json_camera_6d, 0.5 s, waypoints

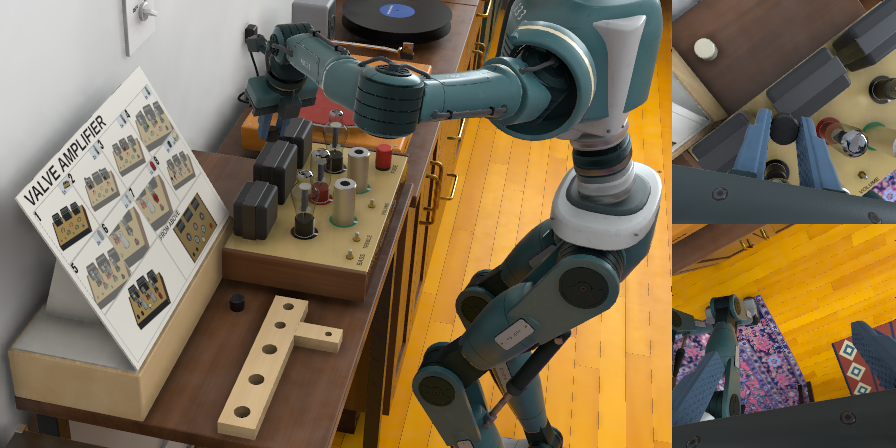R 379 -504 2192, -4 83 55, 41 -49 77, 110. L -110 -162 1793, -22 58 79, 89 -22 41, 23. Base. Camera 1848, 4 -83 -55
{"right": {"position": [0.379, -0.504, 2.192], "rotation": [-0.912, -0.257, 0.319, 0.408, -0.490, 0.770], "gripper": 0.110}, "left": {"position": [-0.110, -0.162, 1.793], "rotation": [-0.408, -0.786, 0.464, 0.887, -0.221, 0.405], "gripper": 0.023}, "base": [0.000, 0.000, 0.000]}

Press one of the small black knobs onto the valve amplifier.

{"right": {"position": [0.379, -0.504, 2.192], "rotation": [-0.912, -0.257, 0.319, 0.407, -0.491, 0.770], "gripper": 0.110}, "left": {"position": [-0.019, -0.123, 1.713], "rotation": [-0.325, -0.799, 0.506, 0.929, -0.169, 0.329], "gripper": 0.000}, "base": [0.000, 0.000, 0.000]}
